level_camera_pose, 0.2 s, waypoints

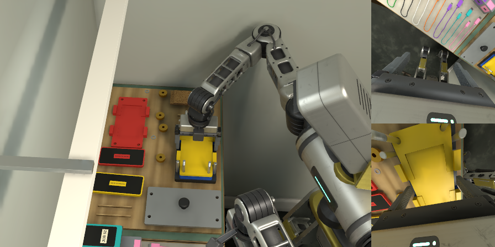R 84 1231 953, 0 100 0, 100 0 -3, 110. L 164 1028 487, 0 100 0, -31 0 95, 110. Base. Camera 2103, 3 76 65, 100 -4 0
R521808488500600500600500497110 L541757372500600500469500595110 B500500500

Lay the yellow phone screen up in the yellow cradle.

R521804488500600500600500496110
